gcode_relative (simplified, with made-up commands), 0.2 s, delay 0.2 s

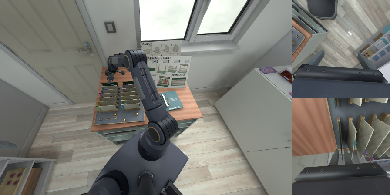R 672 -257 119, 27 32 -91, -75 66 0, 16. L 471 358 301, 0 0 -100, 0 100 0, 110. Base. Head -46 56. Camera 23 -51 755, 39 -40 -83, -72 -69 0

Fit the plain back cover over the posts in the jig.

T1 G91 G1 X0.2 Y0.3 Z-13.2
